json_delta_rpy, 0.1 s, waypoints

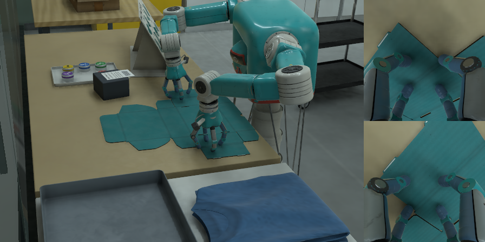R 362 -2 818, -17 -3 -98, -17 98 1, 58, tips 0 -36 123, 35 0 123, 0 35 123, -36 0 123. L 290 400 814, -7 -1 -100, 98 17 -7, 57, tips 0 36 123, 34 0 122, 0 -34 123, -34 0 122. Base. Camera 511 1844 1629, -8 -89 -45, -100 8 2

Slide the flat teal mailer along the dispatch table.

{"right": {"position": {"x": 0.0, "y": -1.2, "z": 18.2}, "rotation": {"roll": -0.5, "pitch": 0.9, "yaw": -0.1}, "thumb": {"thumb_x": 0.0, "thumb_y": 0.2, "thumb_z": 0.0}, "index": {"index_x": 0.3, "index_y": 0.0, "index_z": 0.1}, "middle": {"middle_x": 0.0, "middle_y": 0.3, "middle_z": 0.1}, "ring": {"ring_x": 2.8, "ring_y": 0.0, "ring_z": 0.5}}, "left": {"position": {"x": 3.7, "y": -3.2, "z": 16.3}, "rotation": {"roll": -0.3, "pitch": 0.9, "yaw": 0.3}, "grip": 0.47, "thumb": {"thumb_x": 0.0, "thumb_y": 1.0, "thumb_z": 0.0}, "index": {"index_x": 3.0, "index_y": 0.0, "index_z": 1.0}, "middle": {"middle_x": 0.0, "middle_y": -2.0, "middle_z": 0.0}, "ring": {"ring_x": -4.0, "ring_y": 0.0, "ring_z": 1.0}}}
